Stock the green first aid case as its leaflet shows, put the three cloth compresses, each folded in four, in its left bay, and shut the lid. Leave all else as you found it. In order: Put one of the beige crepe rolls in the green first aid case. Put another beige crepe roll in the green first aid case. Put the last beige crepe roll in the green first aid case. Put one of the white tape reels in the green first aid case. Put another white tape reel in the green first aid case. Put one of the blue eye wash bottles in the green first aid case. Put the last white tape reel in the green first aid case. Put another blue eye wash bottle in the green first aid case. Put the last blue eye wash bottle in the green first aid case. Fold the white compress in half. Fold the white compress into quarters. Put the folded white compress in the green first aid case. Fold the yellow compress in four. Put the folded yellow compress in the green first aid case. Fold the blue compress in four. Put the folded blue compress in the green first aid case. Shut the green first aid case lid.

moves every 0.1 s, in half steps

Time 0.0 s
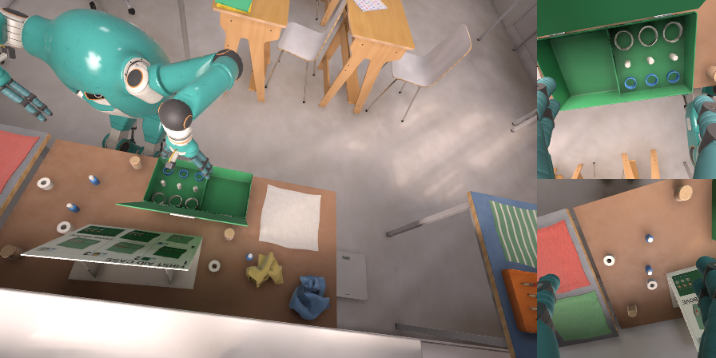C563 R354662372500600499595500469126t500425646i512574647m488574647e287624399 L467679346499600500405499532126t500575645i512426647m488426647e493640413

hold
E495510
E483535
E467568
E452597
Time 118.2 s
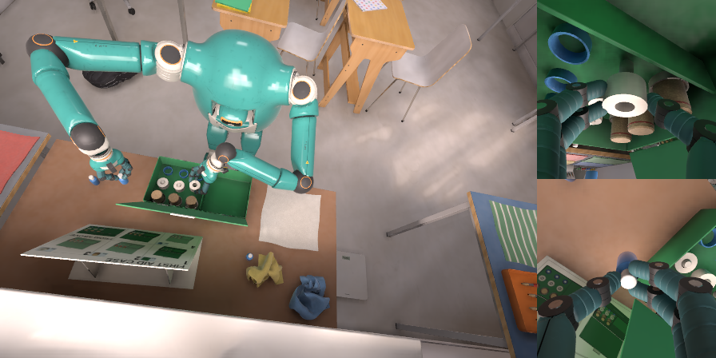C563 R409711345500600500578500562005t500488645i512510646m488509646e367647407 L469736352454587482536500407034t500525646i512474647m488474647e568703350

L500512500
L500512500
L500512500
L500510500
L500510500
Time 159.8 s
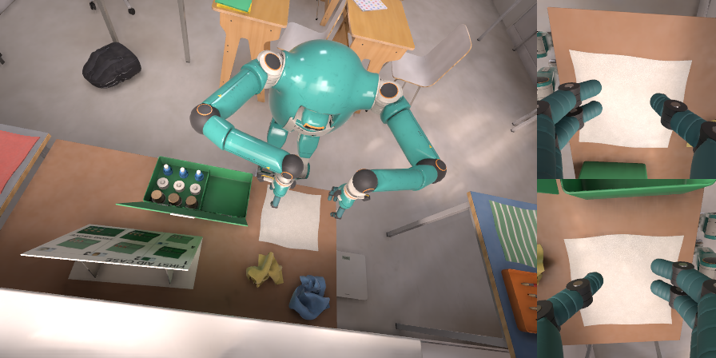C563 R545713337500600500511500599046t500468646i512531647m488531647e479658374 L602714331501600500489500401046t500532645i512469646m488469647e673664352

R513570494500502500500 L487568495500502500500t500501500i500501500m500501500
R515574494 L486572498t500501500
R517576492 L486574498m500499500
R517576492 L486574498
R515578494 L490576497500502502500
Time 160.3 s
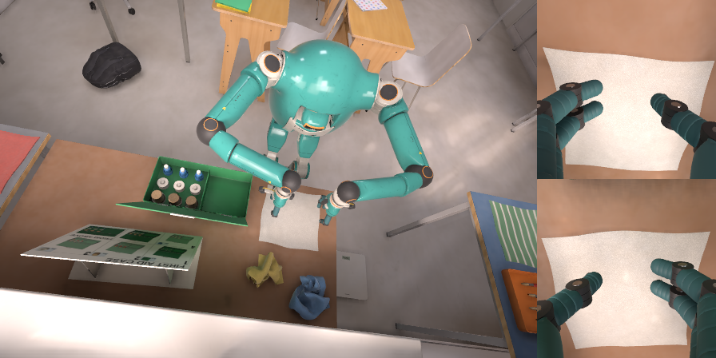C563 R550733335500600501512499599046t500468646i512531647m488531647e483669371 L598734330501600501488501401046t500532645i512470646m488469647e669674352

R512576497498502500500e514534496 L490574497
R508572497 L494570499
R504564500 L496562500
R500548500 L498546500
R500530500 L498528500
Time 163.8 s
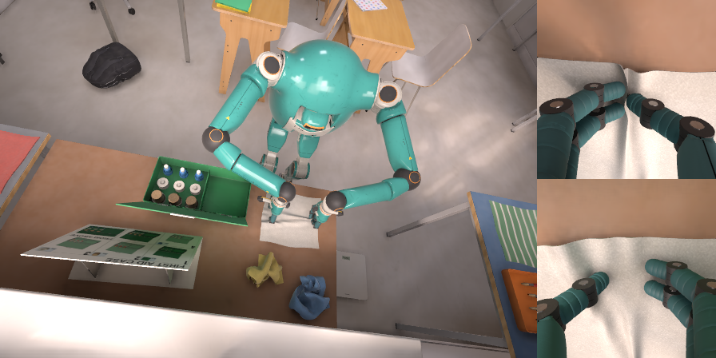C563 R551753334500600499513501599034t500474646i512526647m488525647e487680371 L597753330500600500487500401001t500509643i512491645m488491645e667685354

Lt500502502
hold
Ri500503501 Li500499501
Ri500502501 Lt500502501
Rt500504500i500496500m500498501 Lt500499499i500501500m500501500
Rt500505500i500495500m500495500 L500504500t500492496i500507498m500506498
Ri500494500m500495500 L500506500t500483491i500514494m500513494
R498506502t500506500i500494500m500494500 Lt500480489i500517493m500516493
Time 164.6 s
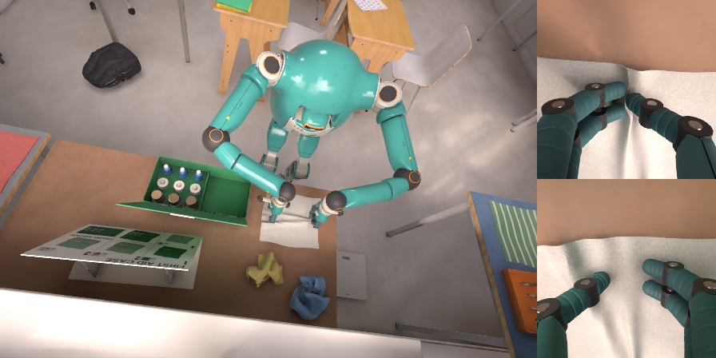C563 R551753335500600500513500599030t500476646i512522647m488523647e487680371 L597753330500600500487500401000t500508643i512492645m488493645e667685354

Rt500506500i500494500 Lm500515493
Rt500506499i500494499m500494499
Rt500507499i500494499m500498499 Li500517492
Rt500507499i500494499
R498504498i500495500
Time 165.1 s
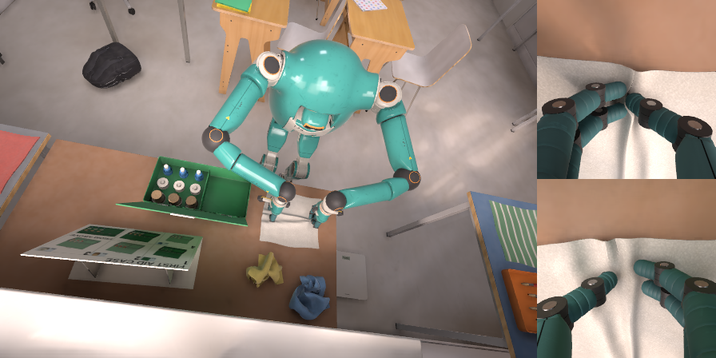C563 R551753335500600500513500599018t500483646i512514646m488522647e487680372 L597753330500600500487500401000t500508643i512492645m488494645e667685354

Rt500505500m500499500
R500506500t500505500i500496500
Rt500505500i500495500
Rt500501500i500494500
Ri500494499 L500506498
Rt500500499i500493499
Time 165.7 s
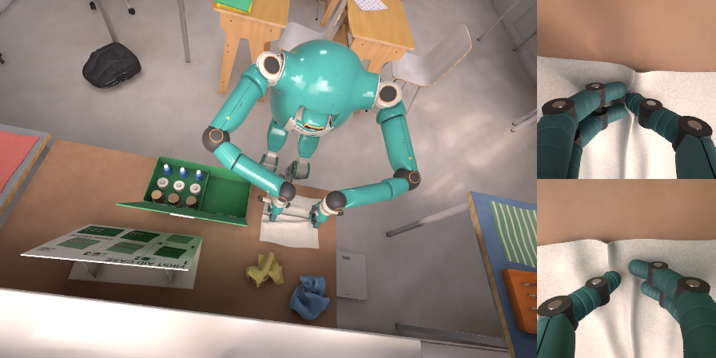C563 R551753334500600499513501599013t500486646i512509647m488521647e487680371 L597753330500600500487500401000t500508643i512492645m488494645e667685354

Ri500494500
Ri500495500
Ri500495500
Rt500506498i500495498m500496499
Rt500516493i500489494m500488496 L500504498
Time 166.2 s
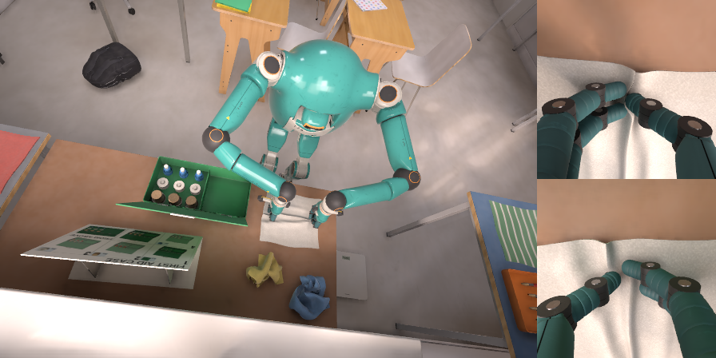C563 R551753335500600500513500599007t500487645i512503647m488519646e487680371 L597753330500600500487500401000t500508643i512492645m488494645e667685354

Rt500523488i500482490m500482493
Rt500522488i500482490m500483493
Rt500515492m500489496 L500506498
R498504500
Rt500514492m500491497
R498506500i500486493
Rt500515492m500490496
hold
Ri500486492
Ri500485492m500490496
Rt500516491
R498506500
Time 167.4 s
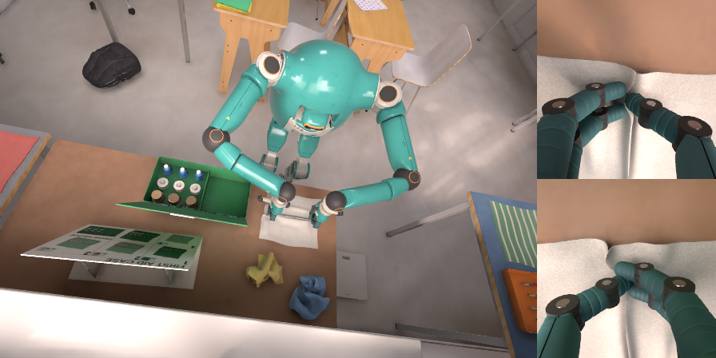C563 R551753335500600500513501599000t500498642i512497644m488508644e487681371 L597753330500600500487500401000t500508643i512492645m488494645e667685353

Rm500489496 L500504498
R498506500i500484491m500489495
hold
Rt500517490
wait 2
R498502500m500488495 L502502498
R498498500 L502498498
R498490500 L500490498t500481489
R498482500 L500482500
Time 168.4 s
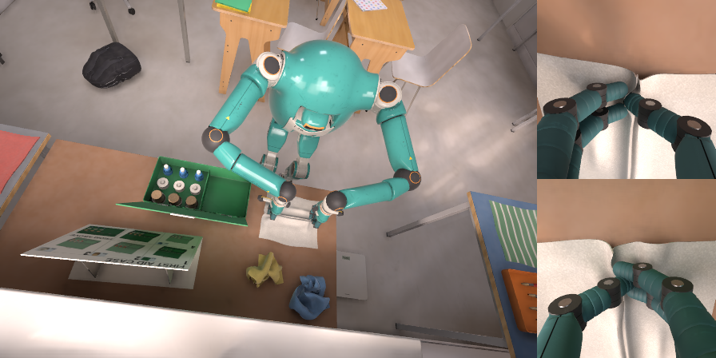C563 R551751335500600500513500599000t500499642i512496644m488506644e487680371 L596752329500600500487500401000t500507643i512493645m488494644e667685353

R500478498 L502476500m500514493
R500476498t500516490 L502474500
R498474500 L500474500
R498474500 L500476500
R500474500 L502476500
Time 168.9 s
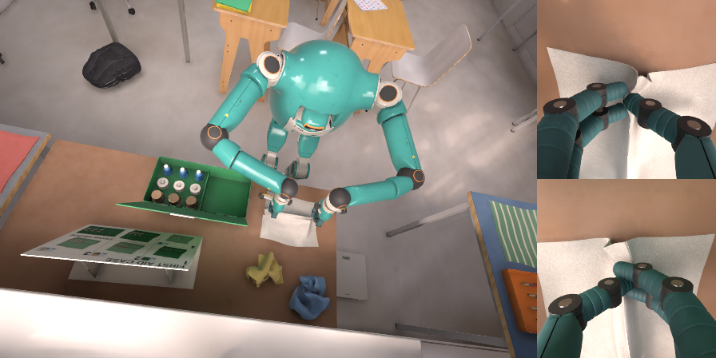C563 R551744335500600500513500599000t500499642i512496644m488506644e486677371 L597745330500600500487500401000t500507643i512493645m488494644e668682353

R500474500 L502474500
R500476500 L500476500
R500478500 L500480500
R500484500 L500484500
R500492498 L500490500
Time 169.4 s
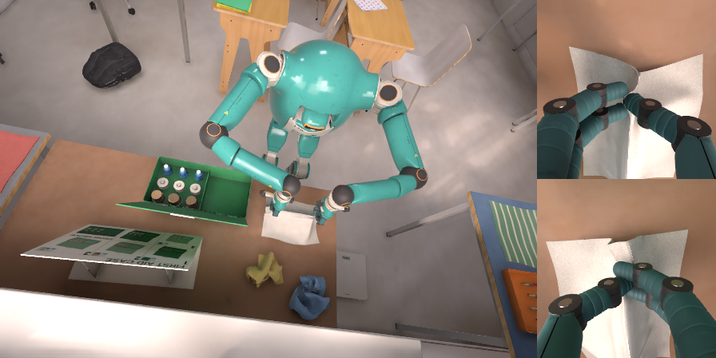C563 R551739335500600500513500599000t500499642i512496644m488506644e486674371 L597739330500600500487500401000t500507643i512493645m488494644e668679352

hold
R500500500
L502500500
hold
R498500500 L500500500
R498496500 L500496498
R500490498 L500490496
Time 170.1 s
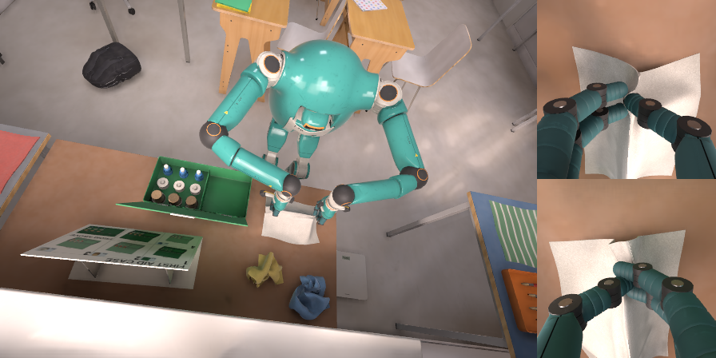C563 R551738335500600500513500599000t500499642i512496644m488506644e486673371 L597738329500600500487500401000t500507643i512493645m488494644e668678352

R499482494 L499482494
R499476492 L501476494
R499470492 L501470492
R499466490 L499466490
R499466490 L499466490
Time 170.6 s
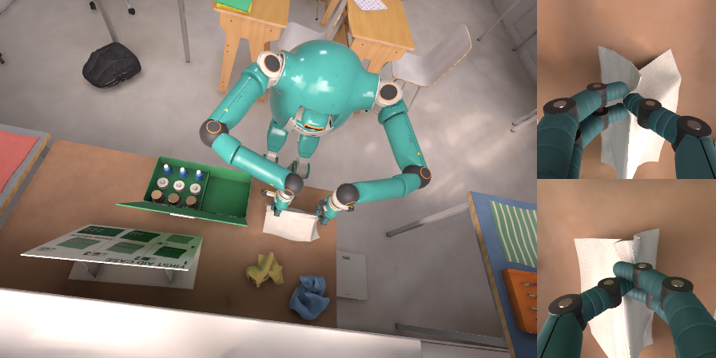C563 R551730332500600500513500599000t500499642i512496644m488506644e486670370 L596730327500600500487500401000t500507643i512493645m488494644e668675351

R499466490 L499466490
R499466490 L499466490
R499466490 L499466490
R499468490 L499468490
R499472492 L499472492
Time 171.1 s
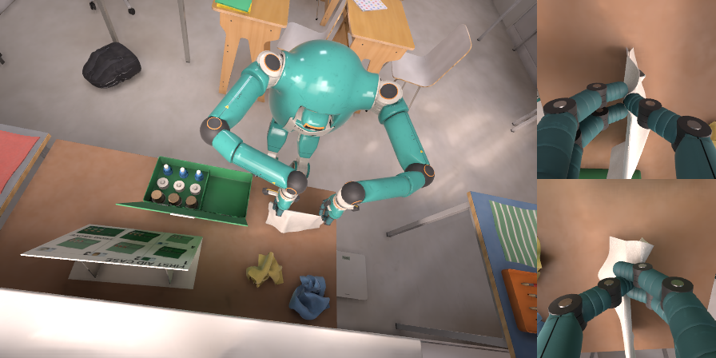C563 R551721330500600500513500599000t500499642i512496644m488506644e487665369 L596721325500600500487500401000t500507643i512493645m488494644e666670350

R499480494 L499480494
R500488496 L500486496
R500494498
hold
hold
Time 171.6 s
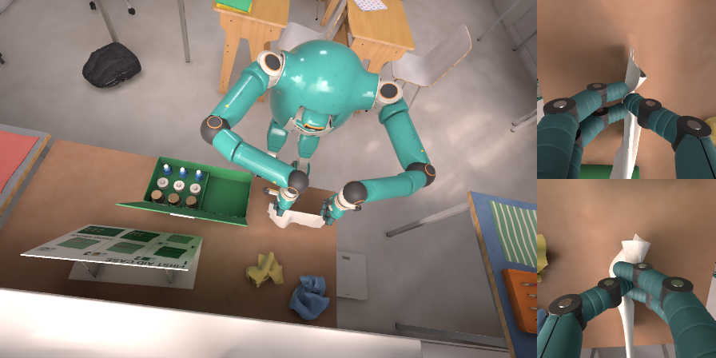C563 R551719329500600500513500599000t500499642i512496644m488507644e487664369 L596719324500600500487500401000t500507643i512493645m488494644e666668350

hold
hold
hold
hold
hold
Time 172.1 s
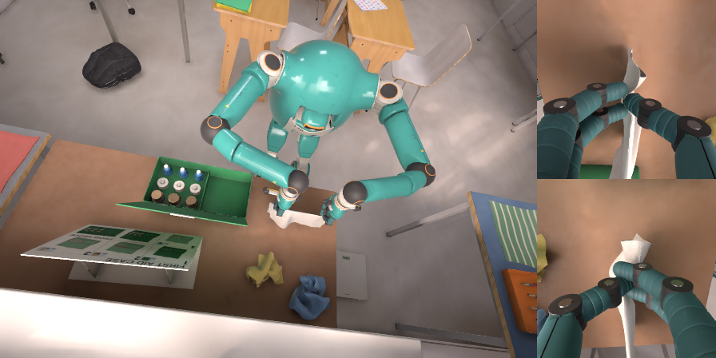C563 R551719329500600500513500599000t500499642i512496644m488507644e487664369 L596719324500600500487500401000t500507643i512493645m488495644e666668350

hold
hold
hold
hold
hold
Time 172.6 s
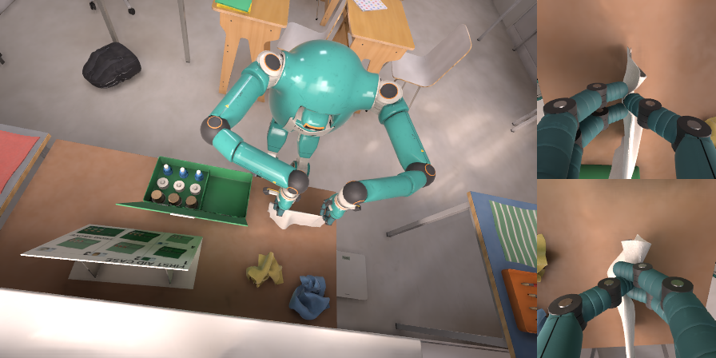C563 R551719329500600500513500599000t500499642i512496644m488507644e487664369 L596719324500600500487500401000t500507643i512493645m488495644e666668350

hold
hold
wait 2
R498500496 L500500496
R497500488 L499500488
R497500476 L497500476
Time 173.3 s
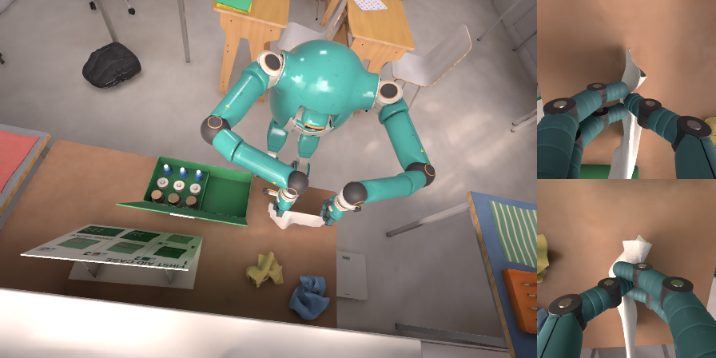C563 R551719328500600500513500599000t500499642i512496644m488507644e487664369 L596719323500600500487500401000t500507643i512493645m488495644e665668349

R496500466e513492492 L498500466
R494502462 L497500460
R493500459 L495500458
R493500457 L495500458
R493500457 L495500456
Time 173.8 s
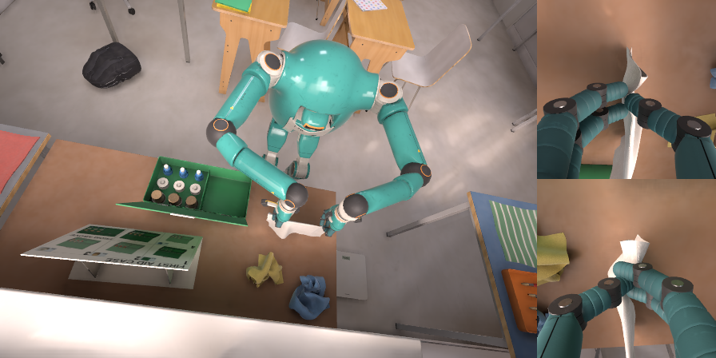C563 R549719317500600500513500599000t500499642i512496644m488506644e492663366 L595719312500600501487501401000t500507643i512493645m488495644e660668348

R495502458500500500500 L495500456
R495500458 L497500456
R493500457 L497500456
R493502459 L495502460
R494510468494500501500 L496508468494500501500
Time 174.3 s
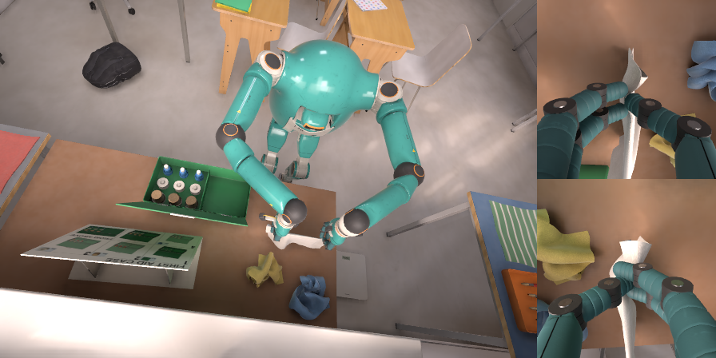C563 R548719306500600500513500599000t500499642i512496644m488506644e500663363 L593719301500600501487501401000t500507643i512493645m488495644e652667347

R496516480488500501500 L497516478488500501500
R500524496484500502500 L502526496484500502500
R501530510482500502500 L503530512482500502500
R503532522484500502500 L503532524484500502500
R501532530486500502500 L503530530486500502500
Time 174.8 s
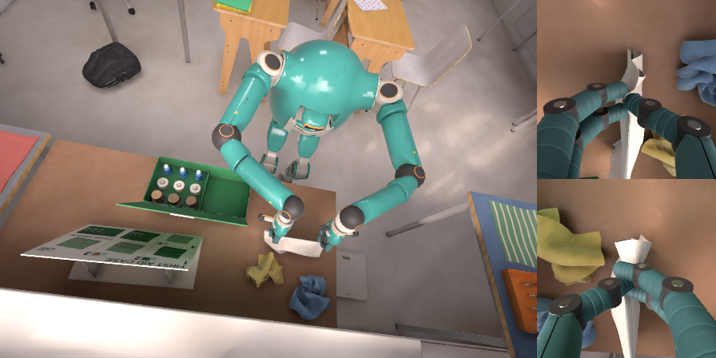C563 R548726305498599487512513598000t500499642i512496644m488506644e495667365 L593726300498599487487487402000t500507643i512493645m488495644e657670348

R502530534486500502500e468508516 L504530534488500501500
R504530534488500501500 L504530534488500501500
R504528534488500501500 L506530534488500501500
R504530534490500501500 L504530534488500503500
R504530534488500501500 L504528534488500503500
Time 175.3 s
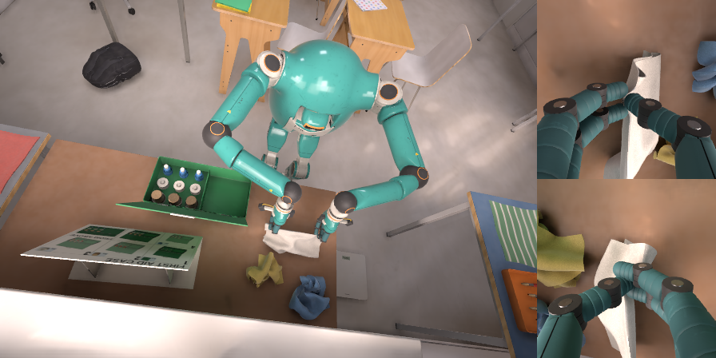C563 R549734314497597475512525596000t500499642i512496644m488507644e488670369 L594734309497597476487475404000t500507643i512493645m488495644e666675351

R504530534488502501500 L504528534490500501500
R504528534490500501500 L504528534490498501500
R504528534490500501500 L504528534490498501500
R504528536490500501500 L504528536490500501500
R504528536492500501500 L504526536490500501500
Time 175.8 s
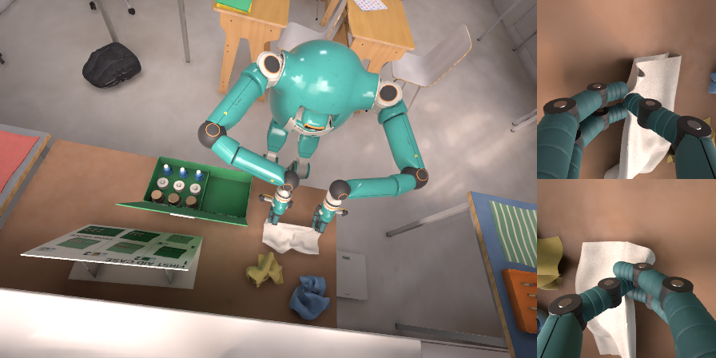C563 R550742323496594465512535593000t500499642i512496644m488507644e484675372 L595742318496594466488466407000t500507643i512493645m488495644e670680353

R504526536492500501500 L504526538492500501500e513514507
R502526536490500503500 L506526536492500501500e511512507
R502524536490500503500 L506526536492500501500
R504522536492500501500 L504522536492500501500
R504522536494500501500 L504520536494500501500
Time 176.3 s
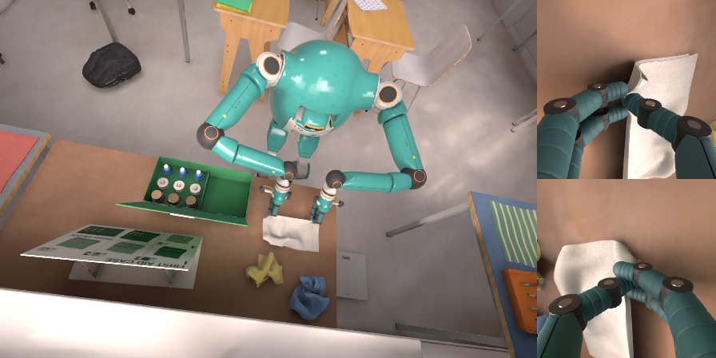C563 R551748333495591458512543590000t500499642i512496644m488506644e482681375 L596748328495591458489458410000t500507643i512493645m488495644e673685356

R504516532 L506514532
R503508524 L505508524
R502504516 L502504516500500500500
L499502508
hold
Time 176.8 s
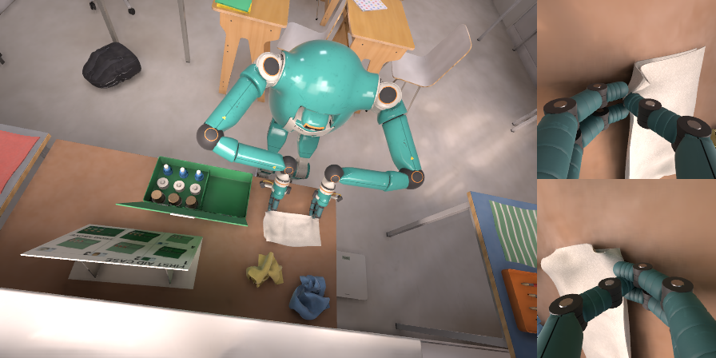C563 R552751339495590456512544589000t500500641i512496644m488503642e482683376 L597751334495590457489457411000t500507643i512493645m488495644e674688357

L500500500
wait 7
Li500515493
Rt500509494i500492495m500497499 Lt500487493i500510495m500509496
Rt500494500i500508500m500507502 Lt500501499i500498500m500497500
Rt500481504i500520502m500516504 Lt500513502i500488502m500486502
Rt500480504i500517501m500517504 Lt500516502i500485502m500484502
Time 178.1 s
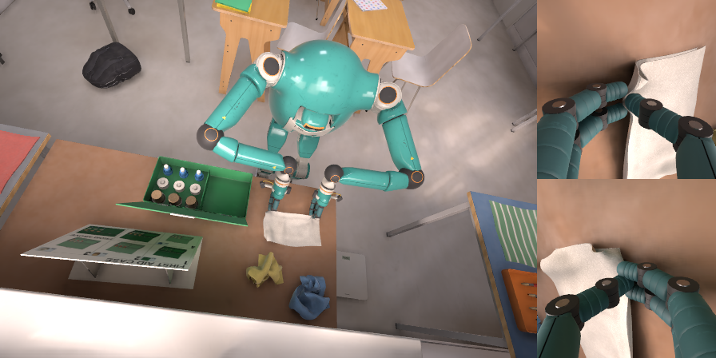C563 R552751339495590457512544589000t500497641i512501644m488508644e482683375 L597751334495590457489457411001t500509643i512491645m488492645e674688357

Rt500481505i500516503 Lt500514503m500486502
Ri500512501 Lt500506501m500493501
Li500498500m500498500
Rt500499500
hold
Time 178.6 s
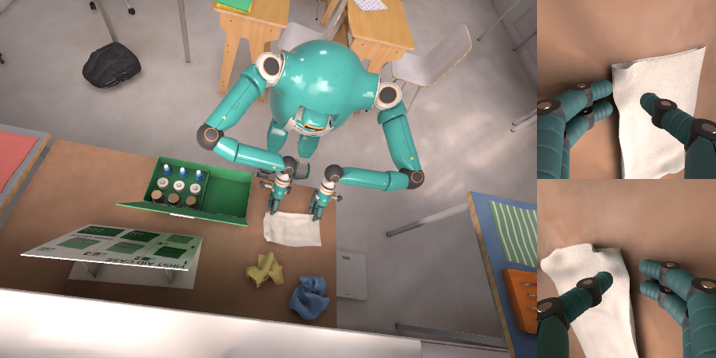C563 R552751339495590457512544589025t500478646i512521646m488520647e482683375 L597751334495590457489457411026t500522645i512479647m488479646e674688357

hold
hold
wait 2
R501494506t500493500i500506500m500507500 L500496504t500507500i500493500m500493500
R501484512t500488500i500512500m500512500 L501490508t500510500i500490500m500490500
R504470516500504500500m500511500 L503478512
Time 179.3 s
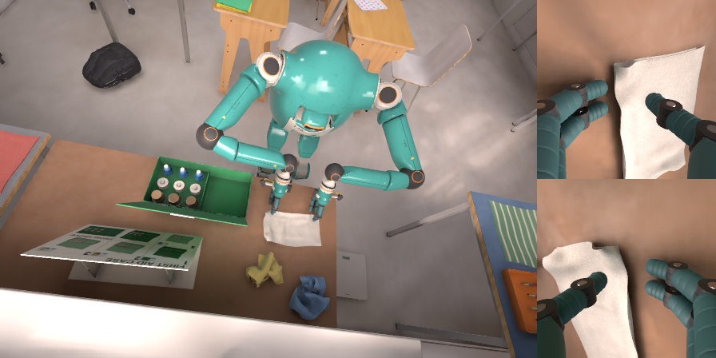C563 R552748340495590457512544589041t500470646i512528646m488528647e482682375 L597749335495590457489457411040t500529645i512472647m488472646e674688357

R504462516504508498500 L504470514502500500500
R507460505507514495500 L507464511506500499500
R507462493511522495500 L511462507510500499500
R506466485515526492500 L514460498512500499500
R506466483515526492500 L517458490516500498500e516460496
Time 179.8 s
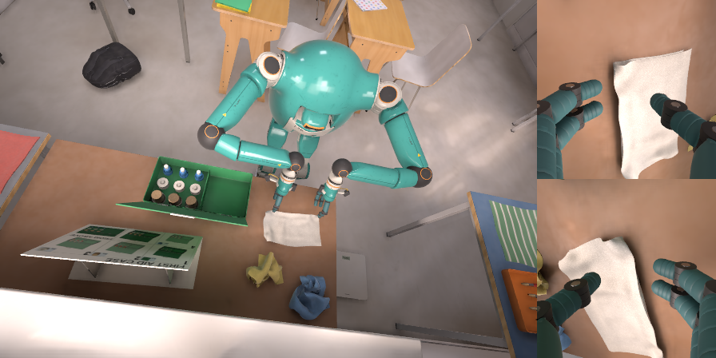C563 R553738340493594467530534589050t500466646i512533646m488533647e483678373 L600739337496593464488464408046t500532645i512469647m488469646e677682356

R506466483513526492500 L516458486518498498500e516458496
R508468483513528492500 L516458486518498498500
R508468483515528492500e515480486 L519458488518500496500
R508466483515526490500 L518458486518500496500
R506466483515526490500 L516458486516498498500
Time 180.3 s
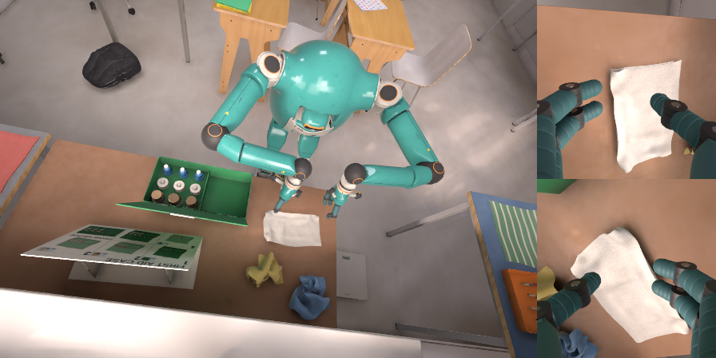C563 R555729336494598482554518582050t500466646i512533646m488533647e487673370 L605727334498598480489480403046t500532645i512469647m488469646e680672355

R506468483515528492500 L516458486516500498500
R506466481513528492500 L518458486518500498500
R506466483513526492500 L518458486518498498500
R504470485513524492500 L517462488516500498500
R504474485511522495500 L513466490514500498500
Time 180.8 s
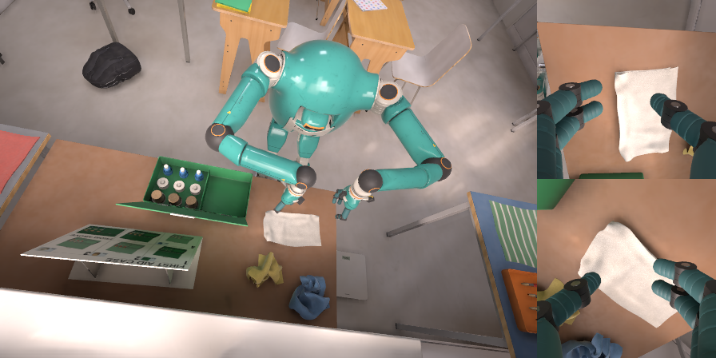C563 R557720332498600497574504568050t500466646i512533646m488533647e491671367 L610716331499600496489496401046t500532645i512469647m488469646e681665355

R503482490509516495500 L511474493510500499500
R503488494506510497500 L507484493506500499500
R500494496502506500500 L504494498
hold
hold
hold
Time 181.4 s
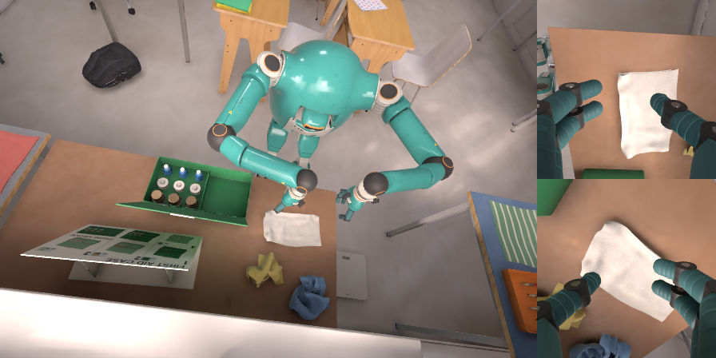C563 R558718331500600500578500562050t500466646i512533646m488533647e492670367 L611713330500600500489500401046t500532645i512469647m488469646e681663355

R504504498500504500500 L502500500
R507510495500508500500 L504500498
R513518492500516500500 L510500497
R517524488500524500500 L514500496
R520528484500530500500 L518500496
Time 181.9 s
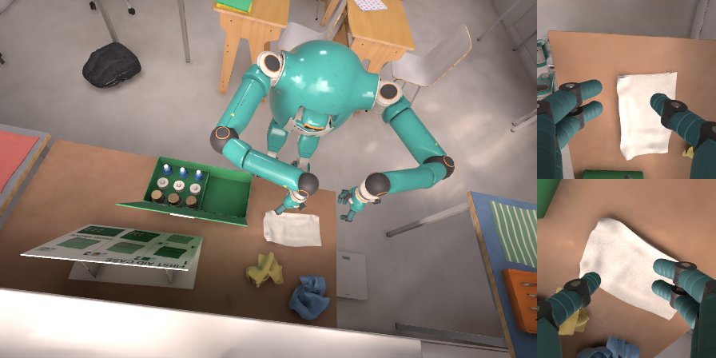C563 R560721329500600501585500552050t500466646i512533646m488533647e495672366 L613713329500600500489500401046t500532645i512469647m488469646e682663356

R524530483500532500500 L518498496502498500500
R524532483498532500500 L517498494
R522532483498532500500 L517500494
R522532483498534500500 L518500496
R524530481498534500500 L518498496
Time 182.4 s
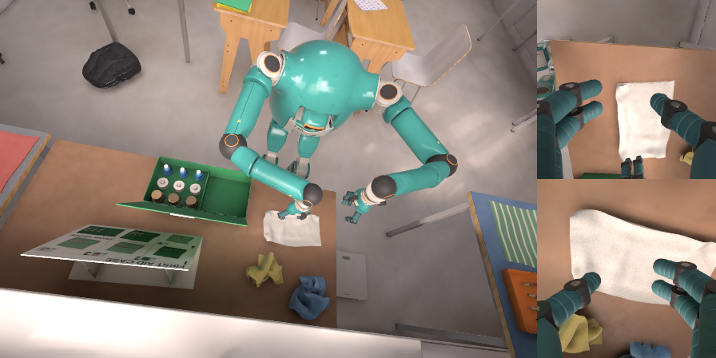C563 R567730324500600500597500524050t500466646i512533646m488533647e503677364 L618713328500600500490500401046t500532645i512469647m488469646e686663358

R524532483500532500500 L520498496
R522534483500530500500 L519500494
R520540486498524500500 L517500494
R519548488498518500500 L517500494500500498500
R515554492500512500500 L518498496
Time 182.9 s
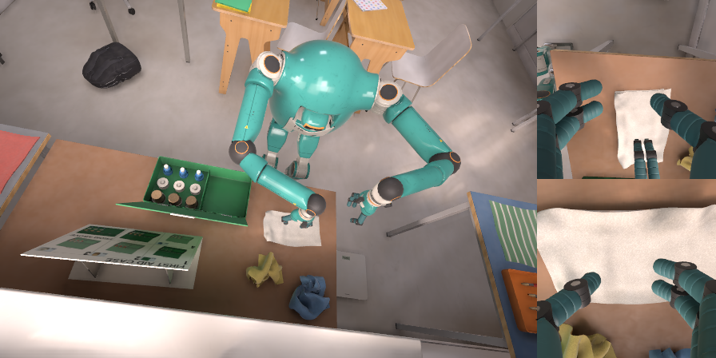C563 R573741320500600500600500498050t500466646i512533646m488533647e511682363 L623712327500600500489500401046t500532645i512469647m488469646e689662360

R511554495500506500500 L516498496
R506542497 L510500497
R504526498e506504501 L506500497
R502512498
hold
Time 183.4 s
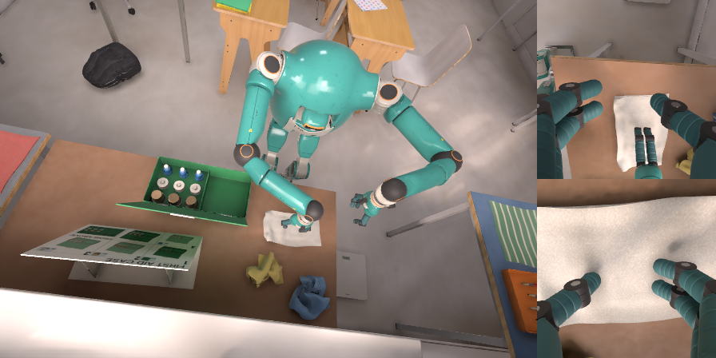C563 R574750319500600500600500496050t500466646i512533646m488533647e514686364 L625712326500600500489500401046t500532645i512469647m488469646e690661361

hold
hold
R500500500 L500500500
R500504500
R500506500
R500508500
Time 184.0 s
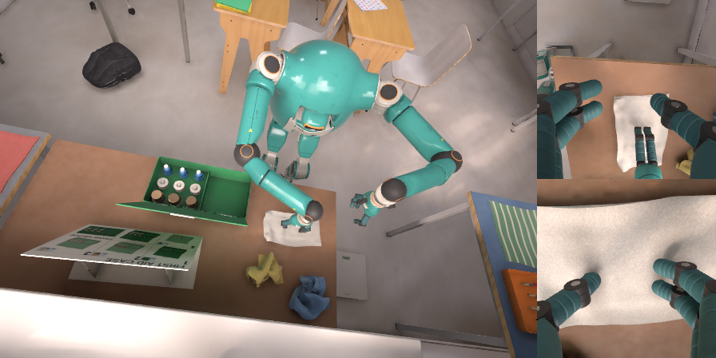C563 R574751319500600500600500496050t500466646i512533646m488533647e514686364 L625712326500600500489500401046t500532645i512469647m488469646e690662361

R500508500
R500508500
R500508500
R500508500
R498510500m500501500
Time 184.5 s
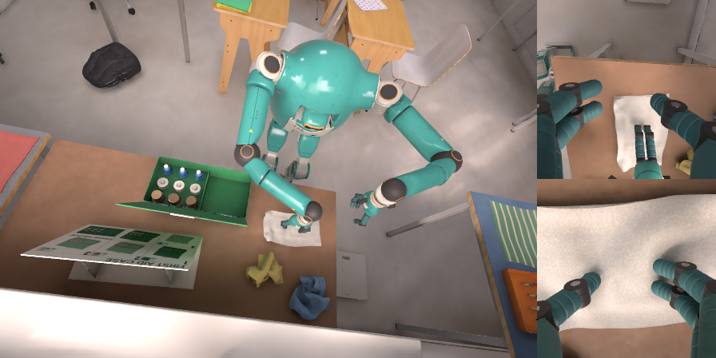C563 R575752319501600500600499496049t500466646i512533646m488532646e515687364 L625712326500600500489500401046t500532645i512469647m488469646e690661361

hold
Rt500505500i500497501m500497501
Ri500496501m500496501
Rt500505500
Rt500505500i500495500m500495500
R496508500t500506500i500495500m500495500
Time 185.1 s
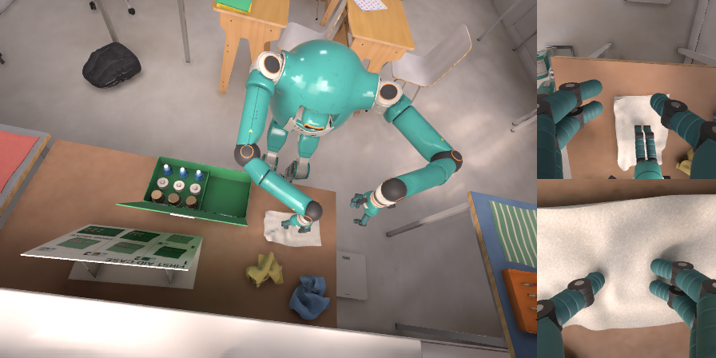C563 R575752319501600500600499496043t500470646i512531647m488530647e515687364 L625712326500600500489500401046t500532645i512469647m488469646e691662361

Ri500494500m500495500
Rt500506500m500495500
Rt500506500i500494500m500495500
Rt500506500i500494500m500495500
Rt500506500i500494500m500495500
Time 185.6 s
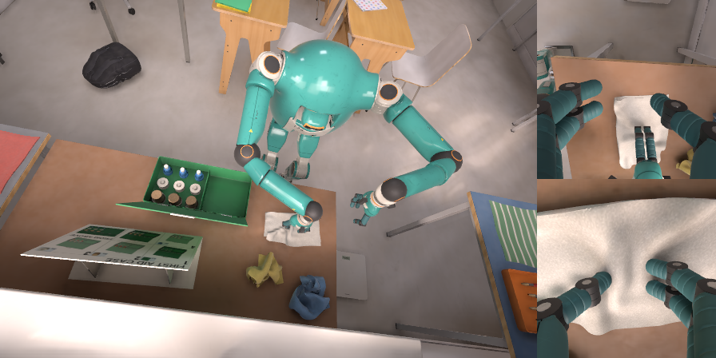C563 R575752319501600500600499496031t500478646i512526647m488526647e515687364 L625712326500600500489500401046t500532645i512469647m488469646e690662361

Rt500506500i500494500m500495500
Rt500506500i500494500m500495500
Rt500507500i500494500m500495500
Rt500507499i500493499m500494499
Rt500507499i500493499m500494500
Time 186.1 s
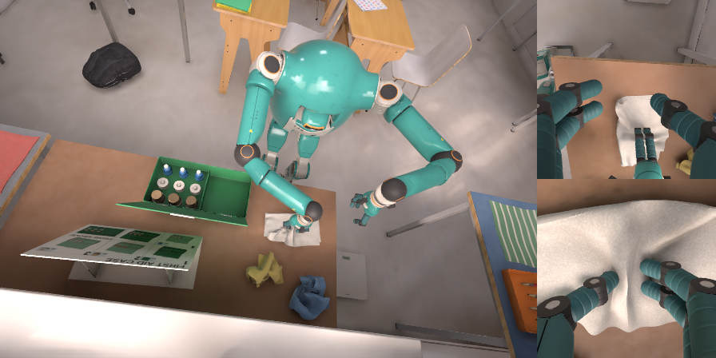C563 R575752319501600500600499496019t500485646i512520647m488521647e515687364 L625712326500600500489500401046t500532645i512469647m488469646e690662361

Rt500507499i500493499m500495500
Rm500495500
Rt500505500i500495500m500495500
Rt500505500i500496500m500495500
Rt500505500i500495500m500495500
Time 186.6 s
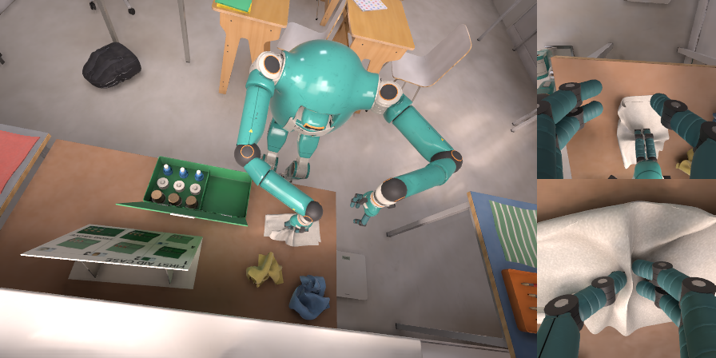C563 R575752319501600500600499496005t500492646i512513647m488516647e515687364 L625712326500600500489500401046t500532645i512469647m488469646e690662361

Rt500505500i500495500m500495500
Rt500505500i500495500m500495500
Rt500501500i500495500m500494500
Ri500494499
Rt500500499i500493499m500494499
